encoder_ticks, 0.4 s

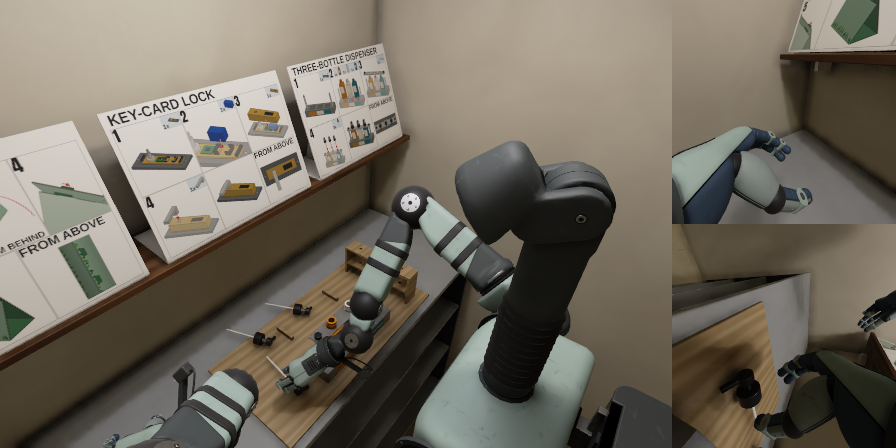R joints 116 10 43 123 10 41 -97, 454 32 71, 64 -7 -77, 11 99 0, 52, tips 13 7 104, 20 72 106, 5 72 105, -8 34 56. L joints 153 38 22 136 66 36 87, 495 343 226, 75 -17 -64, -21 -98 1, 47, tips 12 -9 104, 20 -69 105, 6 -69 105, -8 -34 55. Torso joints 747. Base. Camera 19 384 866, 54 -63 -56, -76 -65 -1
3368,2163,2538,3445,2156,2514,944,52,13,7,104,20,72,106,5,72,105,-8,34,56,3790,2475,2295,3596,2798,2461,3033,47,12,-9,104,20,-69,105,6,-69,105,-8,-34,55,747,0,0,2048

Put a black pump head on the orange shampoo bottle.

3294,2154,2493,3381,2059,2521,854,42,13,13,104,20,68,106,5,66,105,-8,34,55,3790,2475,2295,3595,2797,2461,3033,47,12,-9,104,20,-69,105,6,-69,105,-8,-34,55,747,0,0,2048
